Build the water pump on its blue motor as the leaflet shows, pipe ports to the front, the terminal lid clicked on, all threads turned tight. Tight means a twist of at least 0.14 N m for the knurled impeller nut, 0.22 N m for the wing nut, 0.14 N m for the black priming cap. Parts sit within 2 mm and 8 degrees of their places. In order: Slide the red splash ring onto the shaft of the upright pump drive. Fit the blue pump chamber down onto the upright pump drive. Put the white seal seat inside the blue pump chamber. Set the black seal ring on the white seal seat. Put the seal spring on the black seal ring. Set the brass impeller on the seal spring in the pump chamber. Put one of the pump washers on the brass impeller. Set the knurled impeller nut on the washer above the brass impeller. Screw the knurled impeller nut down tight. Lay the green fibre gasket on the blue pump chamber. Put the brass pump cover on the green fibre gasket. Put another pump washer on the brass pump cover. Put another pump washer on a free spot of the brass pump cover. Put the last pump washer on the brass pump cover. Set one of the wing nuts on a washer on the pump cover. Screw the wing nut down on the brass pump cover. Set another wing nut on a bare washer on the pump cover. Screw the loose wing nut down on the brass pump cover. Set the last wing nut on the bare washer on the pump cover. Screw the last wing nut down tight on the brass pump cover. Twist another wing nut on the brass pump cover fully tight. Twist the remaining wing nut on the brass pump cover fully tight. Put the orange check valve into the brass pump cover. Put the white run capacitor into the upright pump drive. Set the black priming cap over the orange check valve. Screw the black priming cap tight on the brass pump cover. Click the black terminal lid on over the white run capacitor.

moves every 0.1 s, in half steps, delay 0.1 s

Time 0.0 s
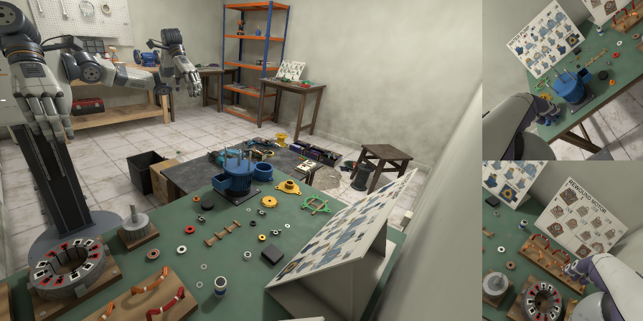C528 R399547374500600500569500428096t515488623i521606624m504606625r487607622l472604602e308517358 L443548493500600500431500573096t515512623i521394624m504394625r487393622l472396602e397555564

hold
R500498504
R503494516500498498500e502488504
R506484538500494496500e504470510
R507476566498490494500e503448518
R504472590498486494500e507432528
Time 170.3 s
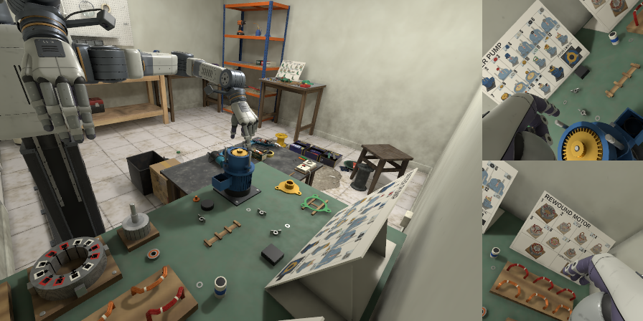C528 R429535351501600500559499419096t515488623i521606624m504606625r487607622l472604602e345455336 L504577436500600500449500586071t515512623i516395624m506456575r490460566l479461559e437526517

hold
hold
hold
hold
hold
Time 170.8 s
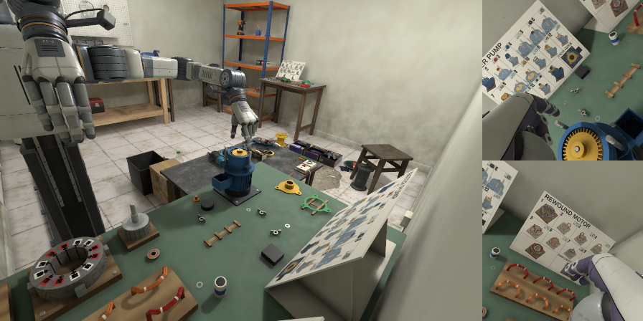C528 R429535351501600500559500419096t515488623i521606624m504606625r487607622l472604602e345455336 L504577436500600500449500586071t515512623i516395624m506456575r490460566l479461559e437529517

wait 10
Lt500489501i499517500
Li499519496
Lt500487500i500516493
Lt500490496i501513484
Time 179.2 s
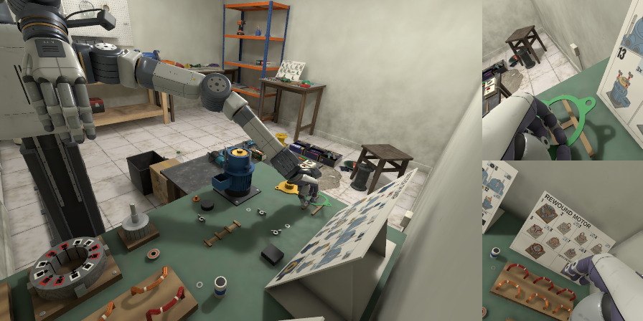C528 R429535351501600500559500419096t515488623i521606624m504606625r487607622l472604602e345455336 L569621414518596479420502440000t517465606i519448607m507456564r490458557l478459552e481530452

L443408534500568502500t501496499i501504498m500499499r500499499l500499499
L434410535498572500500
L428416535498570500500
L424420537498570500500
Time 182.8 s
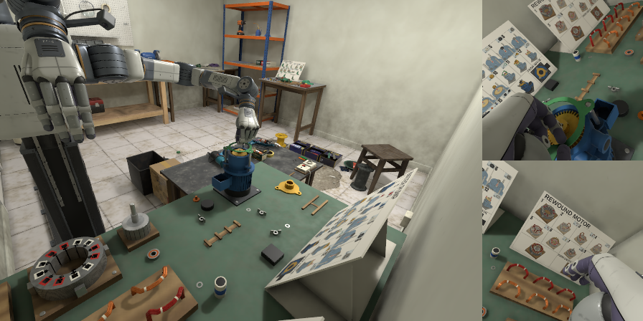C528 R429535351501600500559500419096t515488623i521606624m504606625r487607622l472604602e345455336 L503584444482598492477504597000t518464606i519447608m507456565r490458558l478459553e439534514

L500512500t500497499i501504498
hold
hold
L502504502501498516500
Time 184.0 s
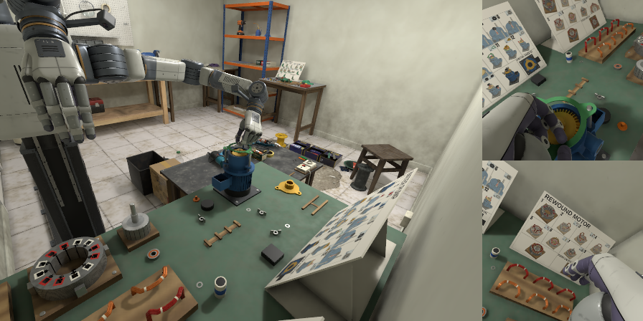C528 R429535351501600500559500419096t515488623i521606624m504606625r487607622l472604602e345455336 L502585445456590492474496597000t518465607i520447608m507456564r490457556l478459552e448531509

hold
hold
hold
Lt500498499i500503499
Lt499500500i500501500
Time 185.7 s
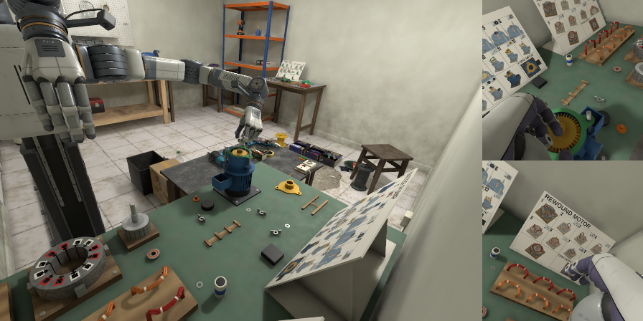C528 R429535351501600500559500419096t515488623i521606624m504606625r487607622l472604602e345455336 L502578445457590492474496597008t518470607i518436608m507457574r490460566l478461558e448530510

hold
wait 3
Lt500500501i500499503m500500501
Lt500507508i499491511m499499511
Lt501522516i501476517m498487533
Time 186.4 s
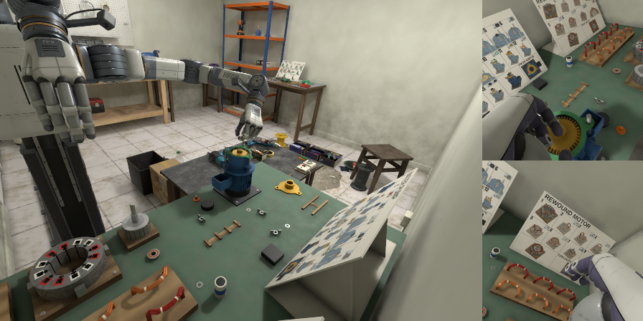C528 R429535351501600500559500419096t515488623i521606624m504606625r487607622l472604602e345455336 L502578445456590492474496597009t518470608i517435610m507457575r490460566l479461560e448530510

Lt500532516i504465513m499458547
Lt500533508i504471505m500445538
Lt498521501i505486500m502451517
Lt497511498i504494499m501473502
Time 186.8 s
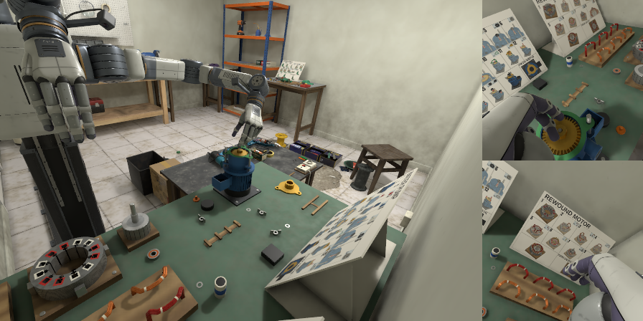C528 R429535351501600500559500419096t515488623i521606624m504606625r487607622l472604602e345455336 L502578445456590492474496597085t518505625i521398625m505412625r490460566l479461560e448530510

Lm501489499
hold
hold
L514490501500492498500t500489501i500511501m500512500
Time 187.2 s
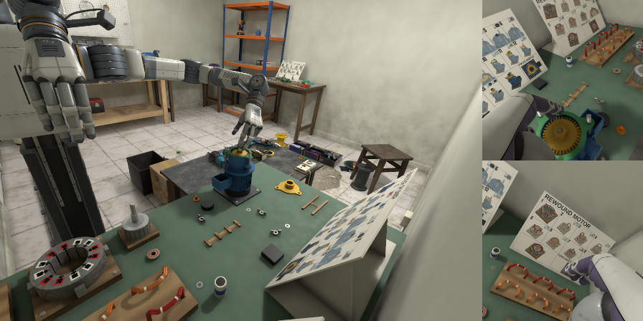C528 R429535351501600500559500419096t515488623i521606624m504606625r487607622l472604602e345455336 L502578445456590492474496597096t515512623i524394624m506394625r490460566l479461560e448530510

L532484501502482494500i500512501
L556488502502472490500t500486501i500512500m500512500e504504496
L572502503505466486500t500488500i500510500m500512500
L588516502507458484500t500487500i500512500m500512500
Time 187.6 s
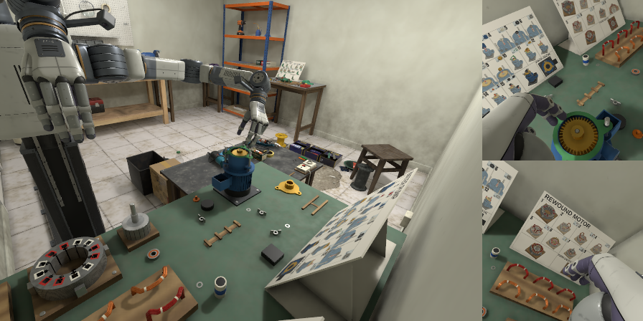C528 R429535351501600500559500419096t515488623i521606624m504606625r487607622l472604602e345455336 L511576445463592487459497591072t515497625i524410625m506409625r490460566l479461560e449530509

L600530502509452482500t500497500i500502500m500501500
L602540502511450482500t500493500i500503500m500502500r500499498l500500498
L600546500511450482500t499500500r500499500l501500500
L596554500513450485500t500495500i500504500m500505500r500500499l500500499
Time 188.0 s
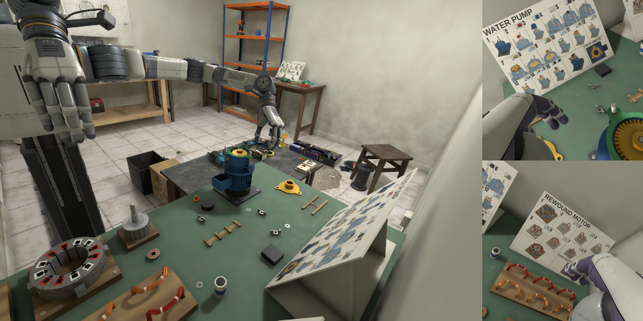C528 R429535351501600500559500419096t515488623i521606624m504606625r487607622l472604602e345455336 L532583445478596483431497573058t515489625i524416626m506415625r490459565l479461558e453528505

L592562500515450485500t500499500i500503500m500504500r500500501l500500501
L586570500517450485500t500496500i500501500m500501500
L582578499517448487500t500501500
L568584499516450489500t500496500i500502500m500502500r500500499
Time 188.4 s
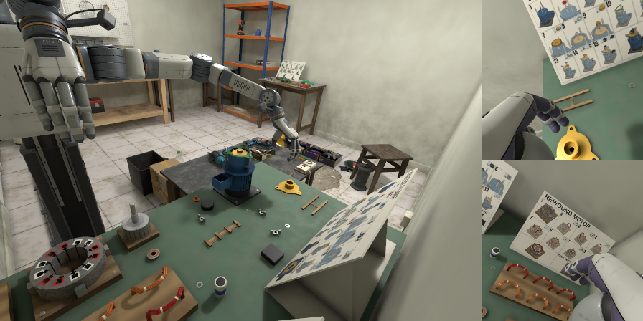C528 R429535351501600500559499419096t515488623i521606624m504606625r487607622l472604602e345455336 L549596445492599488411498545054t515486625i524418626m506418625r490460566l478461559e462524497

L556586498516454489500t500501500i500501500m500502500r499500500
L538584498516460491500
L524574497514466495500
L512562499510474496500
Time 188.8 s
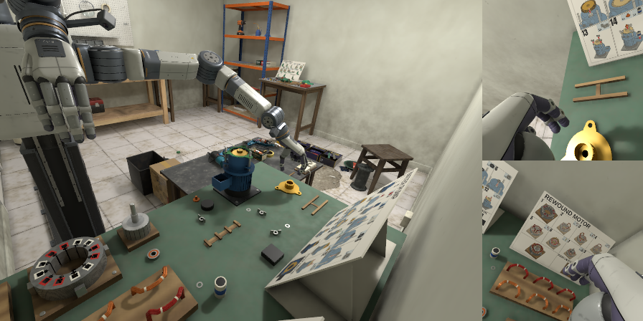C528 R429535351501600500559500419096t515488623i521606624m504606625r487607622l472604602e345455336 L558612445499600497402499519053t515487625i524419626m506419625r489460566l478461559e471523484

L506548500506484496500r501500500
L500528502504492498500
L500512500
L500502500
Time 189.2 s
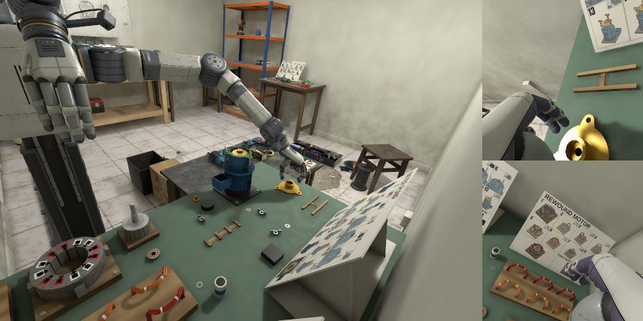C528 R429535351501600500559500419096t515488623i521606624m504606625r487607622l472604602e345455336 L559618445500600500401500511053t515487625i524419626m506419625r490460566l478461559e473524480

hold
hold
L500512500
L500526500
L498532500
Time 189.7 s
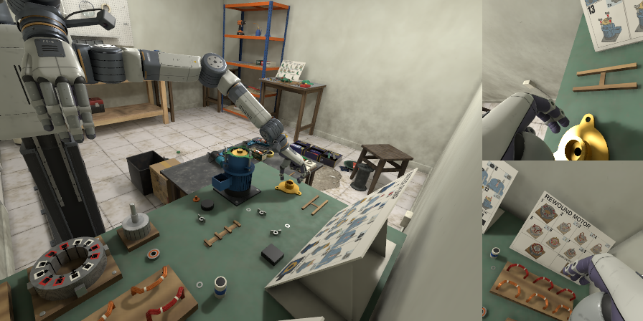C528 R429535351501600500559500419096t515488623i521606624m504606625r487607622l472604602e345455336 L559621445500600500401500511053t515487625i524419626m506419625r490460566l478461559e474525478

L500526500
L500518502
L500512502
L500506502
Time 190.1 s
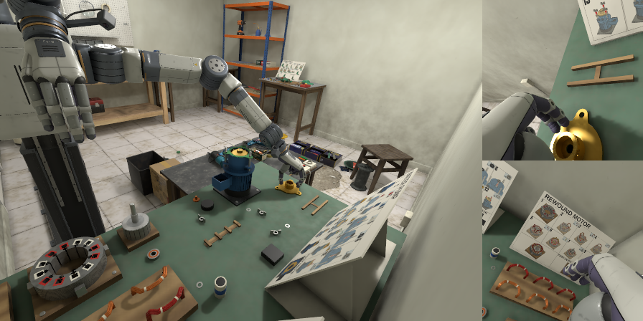C528 R429535351501600500559500419096t515488623i521606624m504606625r487607622l472604602e345455336 L559625445500600500401500511053t515487625i524419626m506419625r490460566l478461559e475526476

hold
hold
Lt500495500i500505500m500505500
hold
Li500505500m500505500
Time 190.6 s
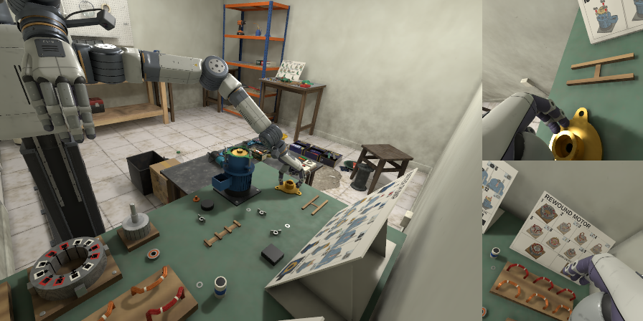C528 R429535351501600500559500419096t515488623i521606624m504606625r487607622l472604602e345455336 L559625445500600500401500511045t515483625i524423626m506424625r490460566l478461559e475526475

Lt500496500i500506500m500505500
Lt500496500i500506500m500505500
Lt500496500i500506500m500505500
Lt500496500i500506500m500505500
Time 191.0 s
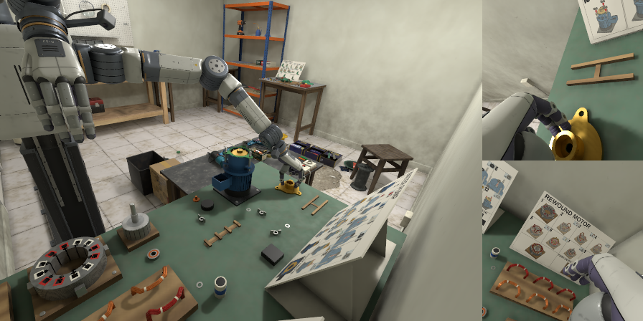C528 R429535351501600500559500419096t515488623i521606624m504606625r487607622l472604602e345455336 L559625445500600500401500511036t515480625i524429626m506428625r490460566l478461559e475526475

Lt500495500i500506500m500501500
Lt500495500i500501500
Lt500494499i499504499m500504499
Lt501484496i498509497m500509497r500500497l501499498
Lt502480494i498513496m500512496
Ll501500497
Lt502479494i499513497m499512496r500500497l500500498
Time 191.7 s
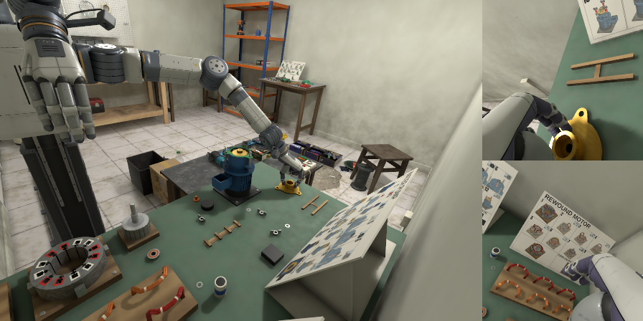C528 R429535351501600500559500419096t515488623i521606624m504606625r487607622l472604602e345455336 L559625445500600500401500511030t515476624i524432625m506431625r491460563l479460557e475526475

Lt502478494l500500498
Li498513497r499500497l500500498
Lt502477493r499500497l500499498
Li497514496m500512496l500499498
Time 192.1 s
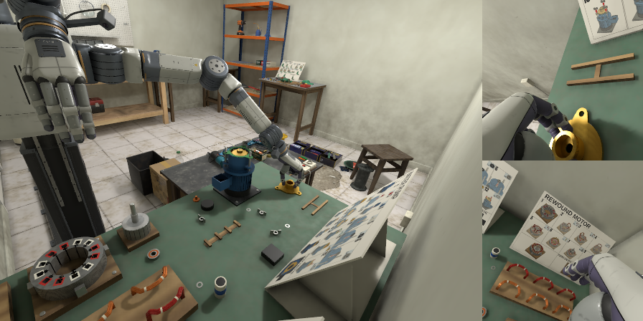C528 R429535351501600500559500419096t515488623i521606624m504606625r487607622l472604602e345455336 L559625445500600500401500511029t515476624i524432626m505431625r490460560l479460555e475527475

L498490500t502476493r500499497l500499498
L498470500t502475493l500499498
L498444500t502473491i498515495m500513495r500499498l500499498
L492422498500498500500t502471491i498516495m500514495l500499498
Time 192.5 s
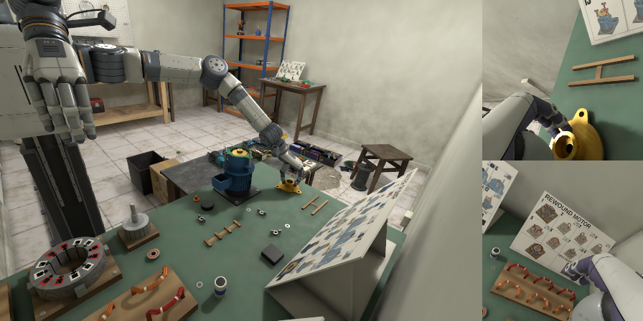C528 R430535351500600500559500419096t515488623i521606624m504606625r487607622l472604602e345455336 L559621445500600500401500511029t515476624i524433626m505432625r490459557l478459552e474525479

L482404495r500499499
L470392493500498500500
L456390492498498500500t503471490r500498499
L446394490
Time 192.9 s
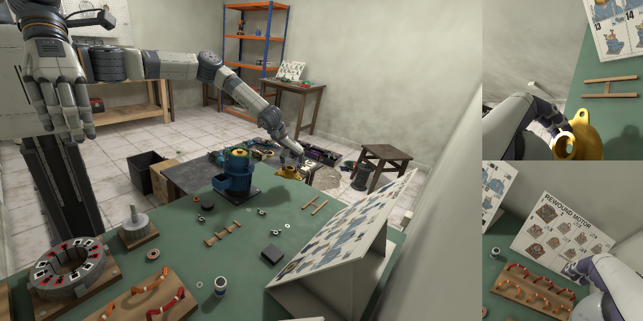C528 R430535351500600500559500419096t515488623i521606624m504606625r487607622l472604602e345455336 L554601444500600500400500510029t514476624i524433626m505432625r490458556l478458551e466522492

L436402489500498500500
L428406487500498500500
L420414487500496502500
L415418484
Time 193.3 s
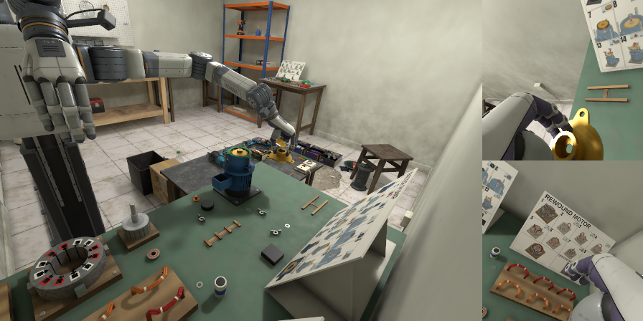C528 R430535351500600500559500419096t515488623i521606624m504606625r487607622l472604602e345455336 L540583442501600500400501508029t514476624i524433626m505431625r490457556l478458551e457523503

L411428482500498502500
L405434482
L401444482500498502500
L397454482500498502500
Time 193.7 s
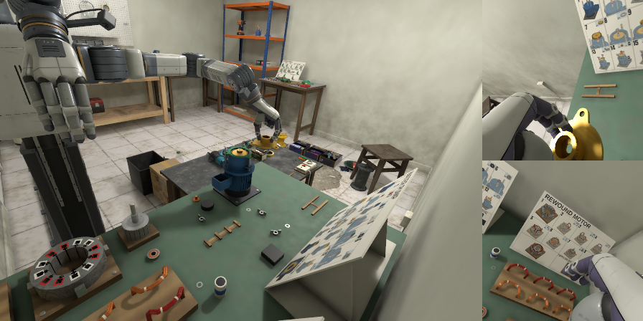C528 R430535351500600500559500419096t515488623i521606624m504606625r487607622l472604602e345455336 L522570439501600500400501506029t514476624i524433626m505431625r490457556l478458551e449523509

L403476482500498502500
L419500485500498502500e477508515
L440520488
L468532493
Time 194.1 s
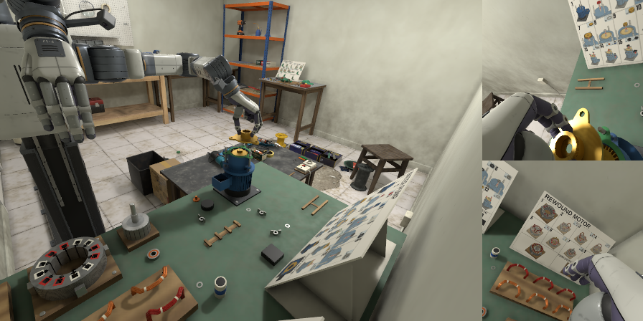C528 R429535351501600500559500419096t515488623i521606624m504606625r487607622l472604602e345455336 L506569436501600500400501504029t514476624i524433626m505431625r490457556l478458551e444525513

L486530497
L496516500
L498502498
hold
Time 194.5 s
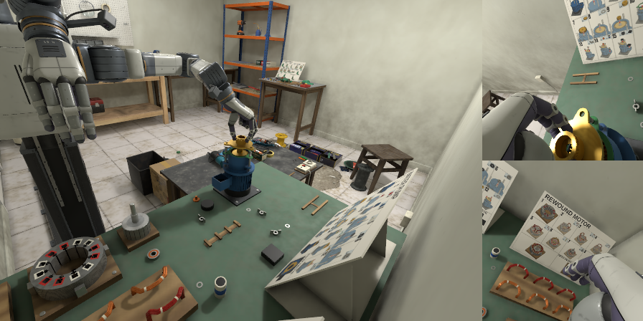C528 R429535351500600500559500419096t515488623i521606624m504606625r487607622l472604602e345455336 L505573436500600500400500505029t514476624i524433626m505431625r490457556l478458551e443524513

Lt504472491i497516495
hold
hold
L498496498502498500500
L496494496504494498500
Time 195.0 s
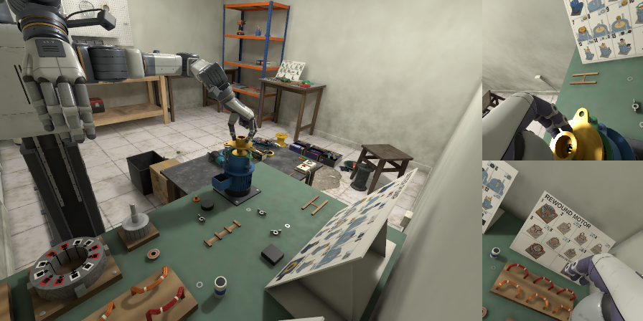C528 R430535351500600500559500419096t515488623i521606624m504606625r487607622l472604602e345455336 L505573436500600500400500505029t515476624i524433626m505432625r490457556l478458551e444524513

L496492496
hold
hold
hold
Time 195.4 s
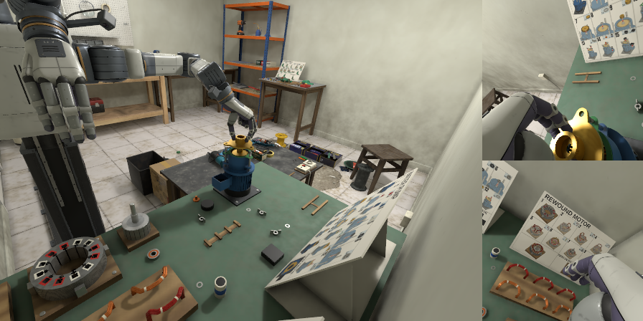C528 R429535351500600500559500419096t515488623i521606624m504606625r487607622l472604602e345455336 L504572436501600502400501502029t515476624i524433626m505432625r490457556l478458551e445524512

hold
hold
L498498498
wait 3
L500498500500502502500
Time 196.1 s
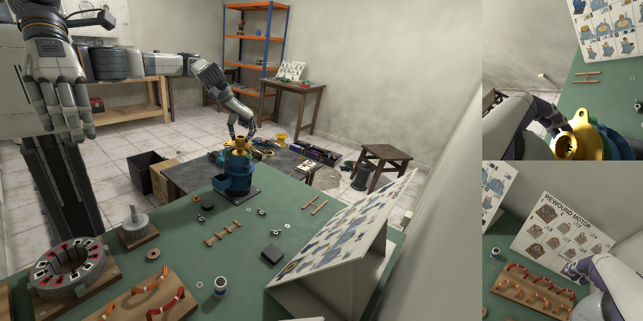C528 R429535351500600500559500419096t515488623i521606624m504606625r487607622l472604602e345455336 L504573435501600502400501502029t515476624i524433626m505432625r490457556l478458551e445524512

L500498502502504502500
L500500502502506502500
L500502500
L500506500
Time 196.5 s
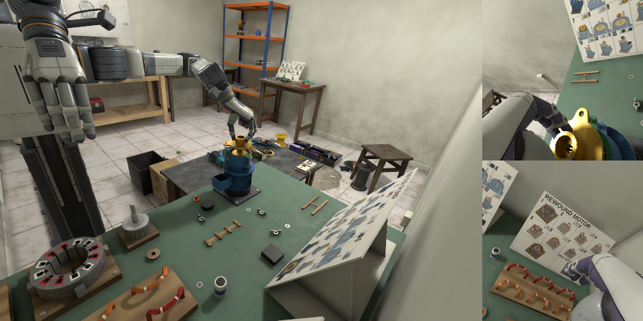C528 R429535351500600500559500419096t515488623i521606624m504606625r487607622l472604602e345455336 L504573436499600503400499505029t515476624i524433626m505432625r490457556l478458551e445524512

L498508500
L498508500
L498508500
L500508500
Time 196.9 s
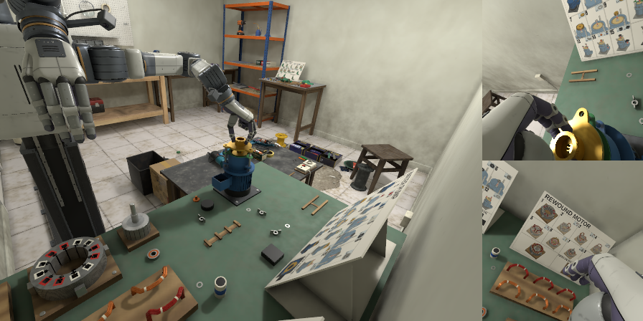C528 R429535351500600500559500419096t515488623i521606624m504606625r487607622l472604602e345455336 L504575436499600503400499505029t515476624i524433626m505432625r490457556l478458551e445523512

L500508500
L500508500
L498510500
L498510500t502471491
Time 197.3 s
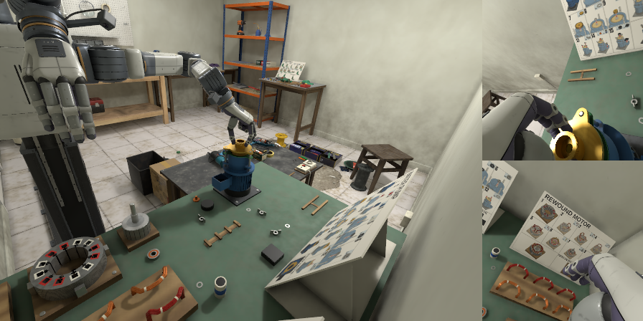C528 R429535351500600500559500419096t515488623i521606624m504606625r487607622l472604602e345455336 L504577436499600503400499505029t515476624i524433626m505432625r490457556l478458551e445523512

L500510500
L500508500
L500506500
L498502500
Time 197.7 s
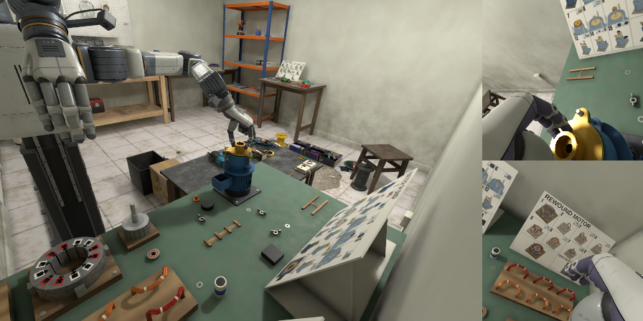C528 R429535351500600500559500419096t515488623i521606624m504606625r487607622l472604602e345455336 L504580436499600503400499505029t515476625i524433626m505432625r490457556l478458551e445523512

L498500500
hold
Lt503471490i498516495m500515495
hold
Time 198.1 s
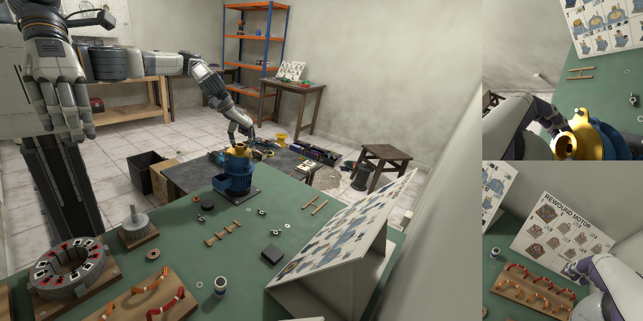C528 R429535351501600500559500419096t515488623i521606624m504606625r487607622l472604602e345455336 L504580436500600502400499505023t515472624i524436625m505433625r490457556l478458551e445523512

L500504502t502477492i498513496m500513495
Lt501490498i499505499m500505498
Lt500500499i499499500m500499500
Lt500502500i499498500m500497500
Lt500504500i499496500m500495500
L500502500t500512500i500487499m500487499r500502504l500502503
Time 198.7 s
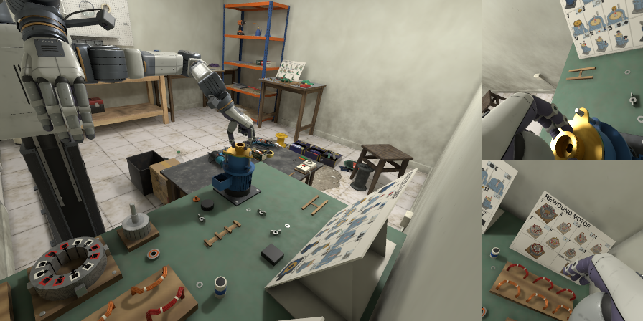C528 R429535351501600500559500419096t515488623i521606624m504606625r487607622l472604602e345455336 L504580436500600503400499505030t515476624i524432626m505430626r490457556l478458551e445523512

L500500500t500513500i500486499m501486499r500501503l500501503
Lt500509500m501493500r500502507l501502506
Lt500502500i500498500m501500500r500501504l500500504
Lr500500504l500500503
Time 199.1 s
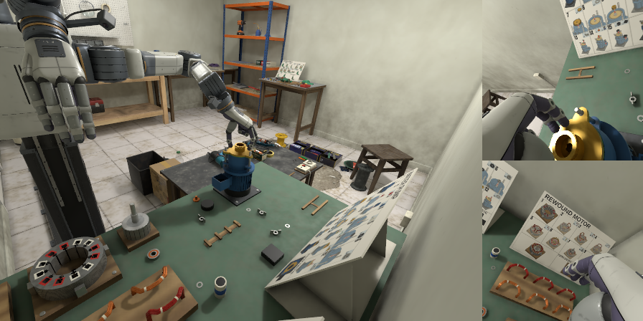C528 R429535351501600500559500419096t515488623i521606624m504606625r487607622l472604602e345455336 L504580436499600503400499505055t515488624i524418625m506418625r490459561l478460555e445523512

Lt500498500r500500502l500500502
L500490500r500500502
L500480500r500500502
L500480500r500500502l500500501
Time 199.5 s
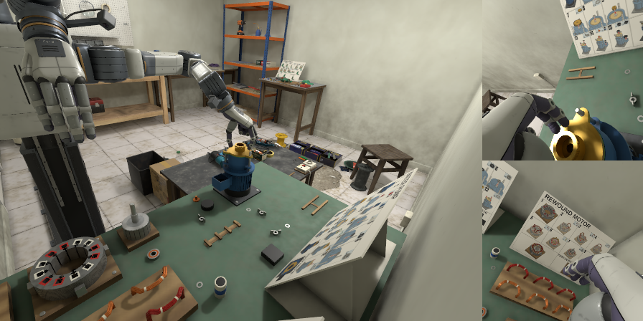C528 R429535351501600500559500419096t515488623i521606624m504606625r487607622l472604602e345455336 L504579436499600502400499505051t515486624i524420625m506420625r490459564l478460558e445523512

Lr500501501
Lr500501501
Ll501501501
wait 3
Lt500502500i499498501m500503499
Lt500509501i497490502m499516491
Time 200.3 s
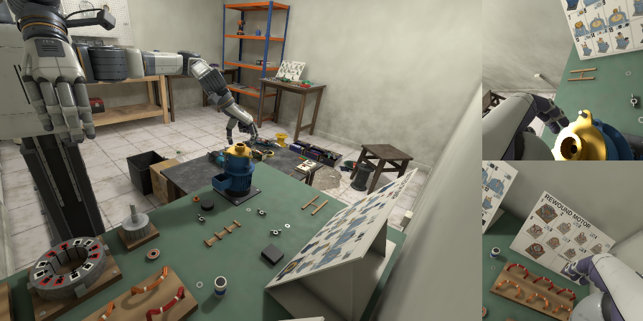C528 R429535351501600500559500419096t515488623i521606624m504606625r487607622l472604602e345455336 L504577436499600503400499505051t515486624i524419625m506421625r490460566l479461560e445523512

Lt500518501i495482501m499531474
Lt500522499i494480499m500532457
Lt500517498i494485497m501519464
Lm501506477
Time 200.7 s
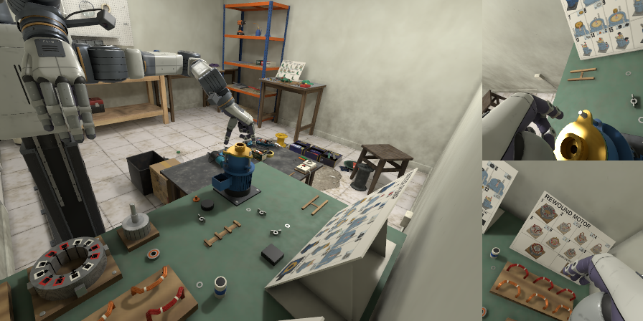C528 R429535351501600500559500419096t515488623i521606624m504606625r487607622l472604602e345455336 L504577436499600503400499505067t515509624i517397625m506456584r490460566l479461560e445523512

hold
Lm500500495
hold
hold
Lt500491502i500510502
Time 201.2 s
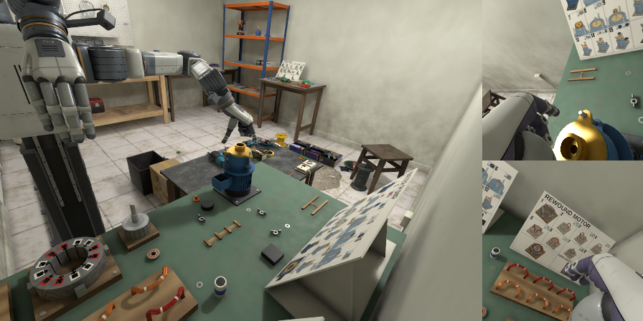C528 R429535351501600500559500419096t515488623i521606624m504606625r487607622l472604602e345455336 L504577436499600503400499505072t515512623i515394624m506457574r490460566l479461560e445523512

Lt500485502i500517500
Li500516497
Li500512490
Li501512484
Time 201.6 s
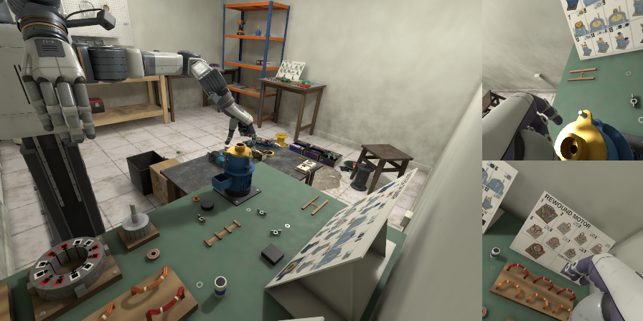C528 R429535351501600500559500419096t515488623i521606624m504606625r487607622l472604602e345455336 L504577436499600503400499505046t515496626i515414621m506457574r490460566l479461560e445523512

Lt500500497i501511487
Lt500496493i501510492
Lt500491486i501509498
Lt500489484i500505500
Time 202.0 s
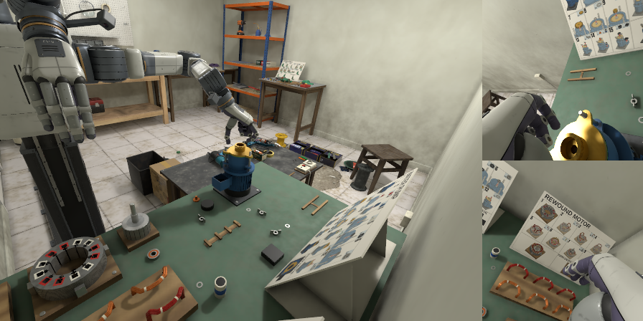C528 R429535351501600500559500419096t515488623i521606624m504606625r487607622l472604602e345455336 L504577436499600503400499505034t516491619i517428608m506457574r490460566l479461560e445523512

Lt501489487i501504500
Lt501490494i500502500
Lt501490498
Lt500499500i500505499l500500499
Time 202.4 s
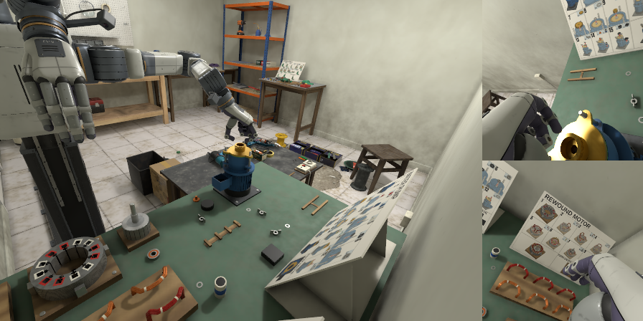C528 R429535351501600500559500419096t515488623i521606624m504606625r487607622l472604602e345455336 L504577436499600503400499505019t516478607i517432608m506457574r490460566l479461560e445523512

Lt500501500i500501500l501500500
Lt501498500l500500501
Ll500500501
Lt500498500
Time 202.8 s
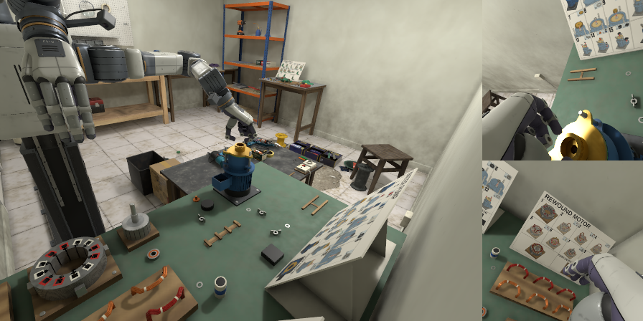C528 R429535351501600500559500419096t515488623i521606624m504606625r487607622l472604602e345455336 L504577436499600503400499505016t517476607i517433608m506457574r490460566l479461560e445523512

Lt500495498i501506498m500500498r500500498l500500498
Lt500499500i500499500m500500501r499500500l500500499
Lm500500501r500500501
L502498498r500500501l500500501
